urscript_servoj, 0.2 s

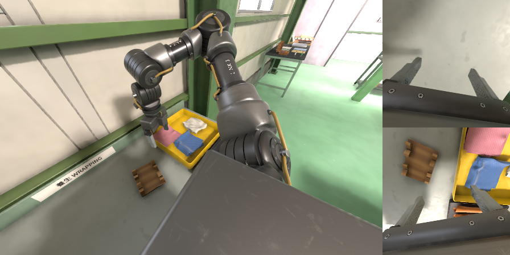R joints 130 46 -125 127 -72 20 -27, 416 -329 224, -5 -2 -100, 22 -98 1, 98. L joints 121 62 -130 116 -73 7 -140, 431 444 143, 0 1 -100, -98 18 1, 100. Torso joints 720. Base. Head -58 42. Camera 94 -71 623, 39 -63 -67, -85 -53 0
servoj([2.2619, 0.8018, -2.1852, 2.2195, -1.2578, 0.3562, -0.4773]) # right
rq_move(27) # right
servoj([2.1115, 1.0742, -2.2719, 2.0218, -1.2777, 0.1309, -2.4458]) # left
rq_move(23) # left
set_torso([0.720])
set_base([0.000, 0.000, 0.0000])
set_head([-1.0107, 0.7337])

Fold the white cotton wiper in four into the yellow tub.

servoj([2.2351, 0.7109, -2.1221, 2.2830, -1.1962, 0.3446, -0.2150]) # right
servoj([2.1093, 1.0743, -2.2723, 2.0226, -1.2755, 0.1285, -2.4451]) # left
set_torso([0.722])
